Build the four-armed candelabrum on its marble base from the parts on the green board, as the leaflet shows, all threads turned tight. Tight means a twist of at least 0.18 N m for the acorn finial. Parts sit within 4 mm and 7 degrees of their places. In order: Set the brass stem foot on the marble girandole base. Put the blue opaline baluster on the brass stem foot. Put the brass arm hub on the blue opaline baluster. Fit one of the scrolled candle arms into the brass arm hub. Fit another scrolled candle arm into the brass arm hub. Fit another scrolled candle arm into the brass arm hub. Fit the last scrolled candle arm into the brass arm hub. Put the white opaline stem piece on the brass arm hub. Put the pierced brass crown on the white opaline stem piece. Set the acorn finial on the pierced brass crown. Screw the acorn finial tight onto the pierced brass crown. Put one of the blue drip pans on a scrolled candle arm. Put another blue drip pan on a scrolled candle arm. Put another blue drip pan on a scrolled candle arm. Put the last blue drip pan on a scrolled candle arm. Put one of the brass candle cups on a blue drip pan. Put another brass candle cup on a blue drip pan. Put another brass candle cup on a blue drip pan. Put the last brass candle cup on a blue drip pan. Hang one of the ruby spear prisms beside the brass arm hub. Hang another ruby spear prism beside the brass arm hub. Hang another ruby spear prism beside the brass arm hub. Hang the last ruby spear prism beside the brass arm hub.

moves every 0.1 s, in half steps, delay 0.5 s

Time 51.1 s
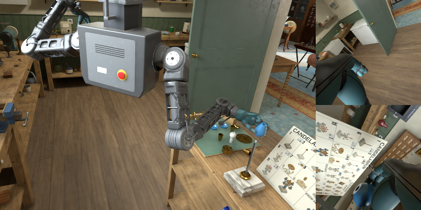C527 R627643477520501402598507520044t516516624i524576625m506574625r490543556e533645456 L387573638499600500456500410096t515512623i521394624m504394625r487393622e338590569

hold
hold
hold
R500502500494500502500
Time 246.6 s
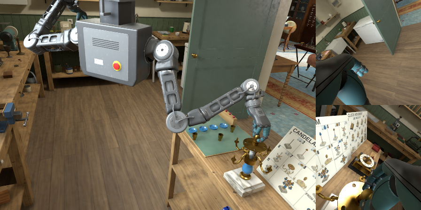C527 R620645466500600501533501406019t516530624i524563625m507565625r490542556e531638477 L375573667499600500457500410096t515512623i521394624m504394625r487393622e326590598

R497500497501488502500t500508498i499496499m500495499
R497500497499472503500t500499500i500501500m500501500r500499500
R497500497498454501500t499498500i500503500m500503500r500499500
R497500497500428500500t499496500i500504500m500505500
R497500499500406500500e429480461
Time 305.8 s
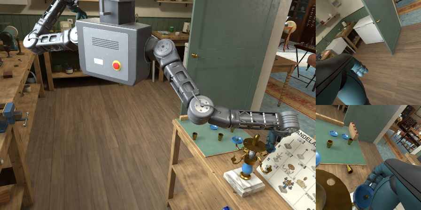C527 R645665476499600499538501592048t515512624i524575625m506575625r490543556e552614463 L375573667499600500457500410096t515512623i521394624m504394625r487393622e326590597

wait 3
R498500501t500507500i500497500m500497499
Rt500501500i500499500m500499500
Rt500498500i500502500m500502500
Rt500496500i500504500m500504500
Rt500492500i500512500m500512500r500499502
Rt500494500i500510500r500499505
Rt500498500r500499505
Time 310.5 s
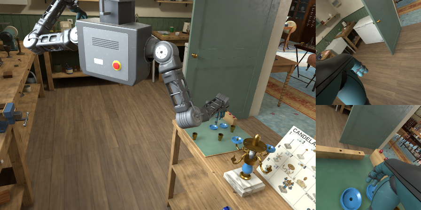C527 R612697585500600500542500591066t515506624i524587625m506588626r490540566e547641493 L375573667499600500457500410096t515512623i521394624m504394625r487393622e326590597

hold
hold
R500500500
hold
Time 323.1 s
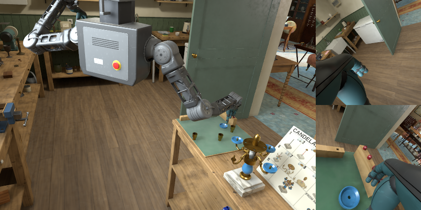C527 R631696591499600500542501591066t515506624i524587625m507588626r490540566e561637506 L375573667499600500457500410096t515512623i521394624m504394625r487393622e326590597

R484548513
R485546510
R492540507
R497532503
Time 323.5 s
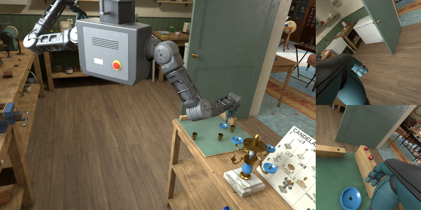C527 R631696592499600500542500591066t515506624i524587625m507588626r490540566e560637506 L375573667499600500457500410096t515512623i521394624m504394625r487393622e326590597

R500518500
hold
hold
hold
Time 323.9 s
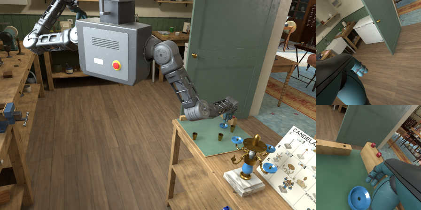C527 R628705594499600501541500591066t515506624i524587625m507588626r490540566e558639509 L375573667499600500457500410096t515512623i521394624m504394625r487393622e326590597

R498502501t500505500i500494500m500495500
hold
Rt500505500i500495500m500495500
Rt500504500i500495500m500495500
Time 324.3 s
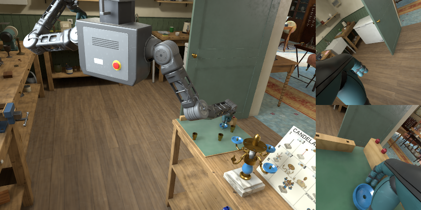C527 R628709595500600501541500591066t515506624i524587625m507588626r490540566e558640511 L375573667499600500457500410096t515512623i521394624m504394625r487393622e326590597

Rt500504500i500495500m500495500
Rt500504500i500495500m500494500
Rt500499500i499500500m500494500
Rt500502500i500499500m500499499
Rt500508499i500497500m500498499r500500499
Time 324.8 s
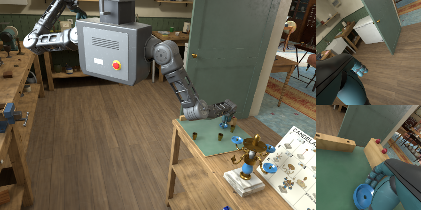C527 R627710595500600501541500591056t515511624i524581625m507582626r490540566e558640511 L375573667499600500457500410096t515512623i521394624m504394625r487393622e326590597

Rt500514499i500495500m500497499r500500497
Rm500495499
Rt501513499i499493499m499493499r500500497
Rt501512499i499492499r500500497
R499496498
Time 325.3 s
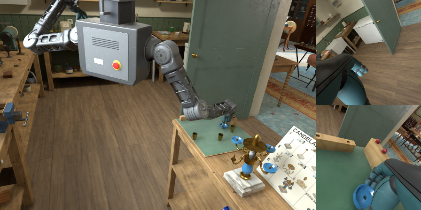C527 R627709595500600501541500591051t515512625i524578625m507578625r490540566e558640511 L375573667499600500457500410096t515512623i521394624m504394625r487393622e326590597

R499472496r500500497
R498446490
R492428458r500501497
R483426423e481486413
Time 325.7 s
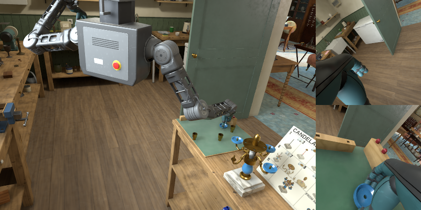C527 R627709595500600501541500591048t515514625i524577626m506578626r490540562e558640511 L375573667499600500457500410096t515512623i521394624m504394625r487393622e326590597

R475430398498498501500e471482399
R472432395r500501499
R474430394500498500500
R476430394
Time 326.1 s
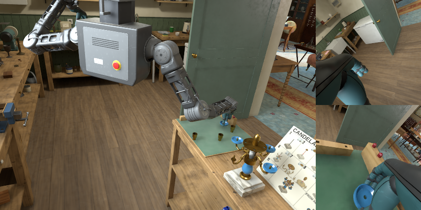C527 R627702593500600501541499591048t515514625i524577626m506577626r490540559e558639508 L375573667499600500457500410096t515512623i521394624m504394625r487393622e326590597

R476430394m501494498r500501499
R476430394
R475432392501498502500
R476432394
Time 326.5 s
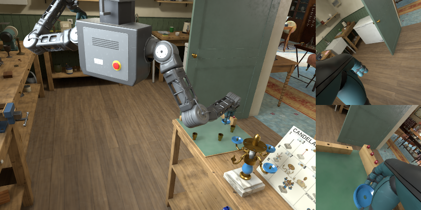C527 R622687572500600500541500591048t515514625i524577626m506577626r490542557e553635488 L375573667499600500457500410096t515512623i521394624m504394625r487393622e326590597

R476432394502500499500
R477430393
R477430391500500500500e438484473
R477430391e443502490
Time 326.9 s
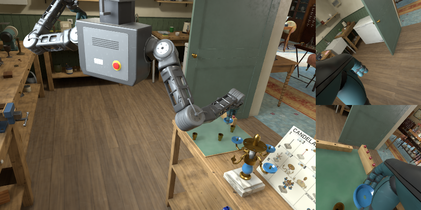C527 R617672550501600500541499591048t515514625i524577626m507577625r490543556e543628471 L375573667499600500457500410096t515512623i521394624m504394625r487393622e326590597

R477432391500498500500e449510501
R476438389e457512504
R476452383e459500499
R474470377e459494494
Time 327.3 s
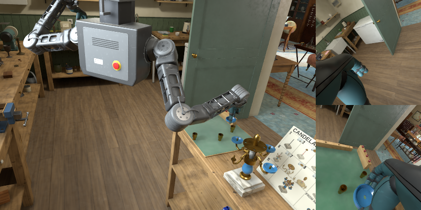C527 R612658528502600501540498592048t515514625i524577626m507577625r490543555e530622460 L375573666499600500457500410096t515512623i521394624m504394625r487393622e326590597

R472494373500500500500e464508506
R473514375e465512509
R472532378
R472540378500500500500
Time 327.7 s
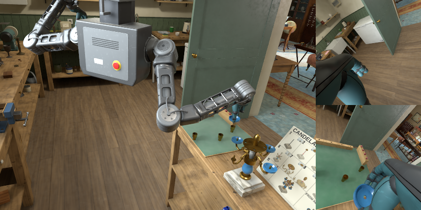C527 R607644505503600502539498592048t515514625i524577626m507577625r490543555e519623459 L375573667499600500457500410096t515512623i521394624m504394625r487393622e326590597

R475546385
R478548399
R485548433
R493544466
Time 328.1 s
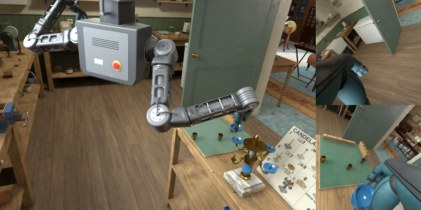C527 R601644480503600502539497592048t515514625i524577626m507577625r490543555e511624459 L375573667499600500457500410096t515512623i521394624m504394625r487393622e326590597

R498530490
Rt501513498m500495499
hold
hold
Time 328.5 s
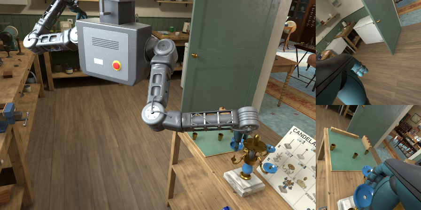C527 R596653457503600503539496592048t515514625i524577626m507577625r490543555e506622458 L375573667499600500457500410096t515512623i521394624m504394625r487393622e326590597

hold
hold
R500500500
R498502501502498499500
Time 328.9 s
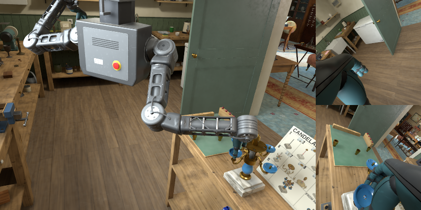C527 R596658455503600502539497592048t515514625i524577626m507577625r490543555e506622459 L375573667499600500457500410096t515512623i521394624m504394625r487393622e326590597

R498506501
R500510500
R500510500
R500510500
R500512500
R501512502
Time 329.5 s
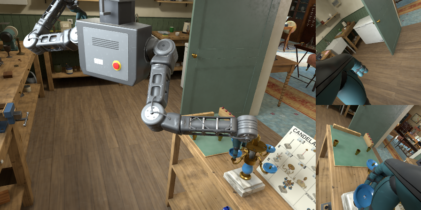C527 R595659455503600503538496592048t515514624i524577626m507577625r490543555e506622459 L375573667499600500457500410096t515512623i521394624m504394625r487393622e326590597

R501512502
R500510500
R500510500
R502510499
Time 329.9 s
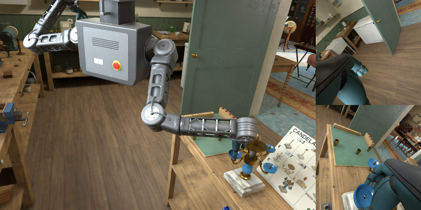C527 R595661455503600503538496592048t515514624i524577626m507577625r490543555e506623459 L375573667499600500457500410096t515512623i521394624m504394625r487393622e326590597

R500512500
R500512500
R500508500
hold
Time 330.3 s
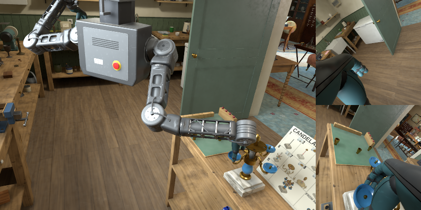C527 R595663455503600503538496592048t515514624i524577626m507577625r490543555e506624460 L375573667499600500457500410096t515512623i521394624m504394625r487393622e326590597

hold
R500502500t501506500i499497500m500497500
Rt500499500i500499500m500499500
Rt500498500i500502500m500502500
